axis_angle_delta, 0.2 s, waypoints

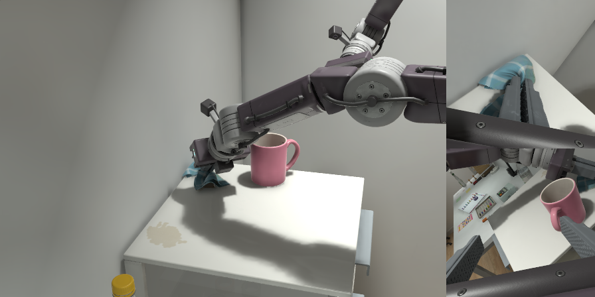R 440 -166 1033, 21 90 -38, 86 -36 -36, 110. L 698 -60 900, 46 -60 -66, -80 -61 -1, 5. Camera 349 897 1410, 28 -86 -42, -96 -29 -3

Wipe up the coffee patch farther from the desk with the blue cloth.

right position: 0.0 0.0 0.0
left position: -1.0 -1.0 -0.3; rotation: -0.29 0.03 -0.96 3.4; gripper: 0.4
